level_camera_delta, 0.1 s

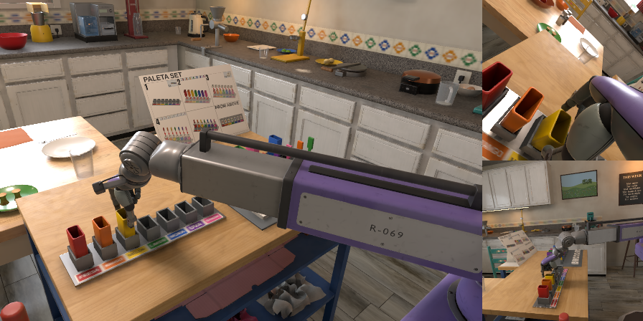R -254 500 673, 1 100 1, -64 0 77, 34, tips 15 11 122, 15 83 123, 7 36 86, -8 31 78, -18 32 70. Base. Camera 589, 2 46 89, 100 -4 0

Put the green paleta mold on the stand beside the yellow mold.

R502481503500500500504t500497500i500503500m500500499r500500499l500500501
